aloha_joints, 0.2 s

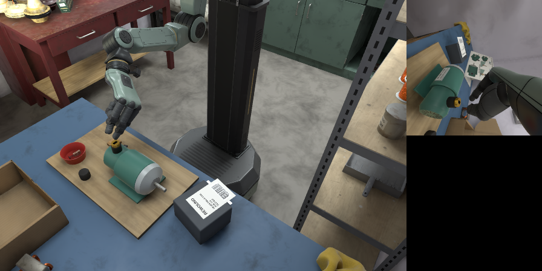R joints -5 9 100 40 -63 -97, 672 167 182, 70 4 -72, 8 99 13, 3, tips 18 39 149, 23 68 152, 8 53 83, -13 50 73. Torso joints 789. Base. Camera 976 764 771, -54 -47 -70, -66 75 0
[-0.079, 0.160, 1.745, 0.701, -1.099, -1.685, 0.02, 0.018, 0.039, 0.149, 0.023, 0.068, 0.152, 0.008, 0.053, 0.083, -0.013, 0.050, 0.073, 0.789, 0.000, 0.000, 0.000]

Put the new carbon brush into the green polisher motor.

[-0.079, 0.160, 1.745, 0.701, -1.099, -1.685, 0.62, 0.019, -0.009, 0.149, 0.021, 0.123, 0.149, 0.008, 0.053, 0.089, -0.013, 0.048, 0.079, 0.789, 0.000, 0.000, 0.000]
